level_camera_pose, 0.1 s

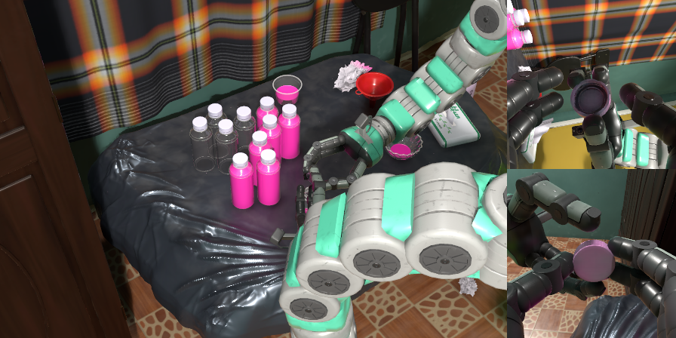R 92 974 870, -79 13 -60, -61 -8 79, 24, tips 0 -21 145, 12 21 147, -12 21 146. L 78 974 856, -4 -13 99, 18 -98 -12, 46, tips 0 32 146, 12 -31 146, -12 -31 147. Camera 1240, -2 74 68, 100 3 0
R523743467421513440439492579024t500500500i500500500m500500500 L519744464496487599518402488046t500500500i500500500m500500500

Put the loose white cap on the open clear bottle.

R524743468421513440439492579009t500517494i500484495m500487496 L518744461496488599519403488046
